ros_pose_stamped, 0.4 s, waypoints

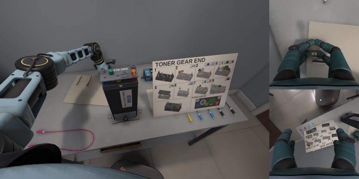R 362 -249 496, 0 0 -100, 0 100 0, 112, tips 19 -66 131, 19 66 131, -19 66 131, -19 -66 131. L 607 316 28, 7 -27 -96, -97 -24 0, 0, tips 18 8 131, 19 -5 130, -19 -16 131, -19 17 131. Base. Camera 126 19 596, 59 15 -79, 25 -97 0
right_pose: {position: {x: 0.3622, y: -0.2495, z: 0.4956}, orientation: {x: 0.000, y: -1.000, z: 0.000, w: 0.000}}
right_gripper: {position: 0.1117}
right_thumb: {thumb_x: 0.0186, thumb_y: -0.0659, thumb_z: 0.1312}
right_index: {index_x: 0.0186, index_y: 0.0657, index_z: 0.1312}
right_middle: {middle_x: -0.0186, middle_y: 0.0657, middle_z: 0.1312}
right_ring: {ring_x: -0.0186, ring_y: -0.0657, ring_z: 0.1312}
left_pose: {position: {x: 0.6070, y: 0.3158, z: 0.0278}, orientation: {x: 0.781, y: -0.609, z: 0.111, w: 0.085}}
left_gripper: {position: 0.0000}
left_thumb: {thumb_x: 0.0185, thumb_y: 0.0082, thumb_z: 0.1305}
left_index: {index_x: 0.0186, index_y: -0.0047, index_z: 0.1304}
left_middle: {middle_x: -0.0186, middle_y: -0.0159, middle_z: 0.1310}
left_ring: {ring_x: -0.0186, ring_y: 0.0168, ring_z: 0.1308}
base: {forward: 0.0000, left: 0.0000, turn_left: 0.000}

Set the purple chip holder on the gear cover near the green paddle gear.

right_pose: {position: {x: 0.3622, y: -0.2496, z: 0.4956}, orientation: {x: 0.000, y: -1.000, z: 0.000, w: 0.000}}
left_pose: {position: {x: 0.6014, y: 0.3100, z: 0.0398}, orientation: {x: 0.781, y: -0.609, z: 0.111, w: 0.085}}
left_thumb: {thumb_x: 0.0185, thumb_y: 0.0061, thumb_z: 0.1296}
left_index: {index_x: 0.0186, index_y: -0.0007, index_z: 0.1286}
left_middle: {middle_x: -0.0186, middle_y: -0.0110, middle_z: 0.1295}
left_ring: {ring_x: -0.0186, ring_y: 0.0119, ring_z: 0.1293}
base: {forward: 0.0002, left: 0.0000, turn_left: 0.000}
